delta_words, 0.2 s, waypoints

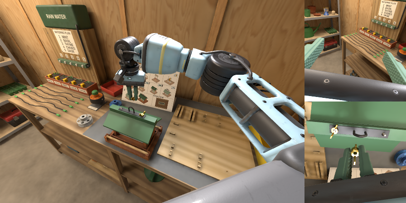R -86 316 435, 0 100 0, -99 0 10, 14. L -610 157 17, -46 9 89, 88 16 44, 110. Base. Head -16 38. Camera 593, 0 62 79, 100 0 0

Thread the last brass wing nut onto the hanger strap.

R left 38 down 12 away 8 ccw 9 close 14 L right 1 tipaway 0 B500500500 E502500
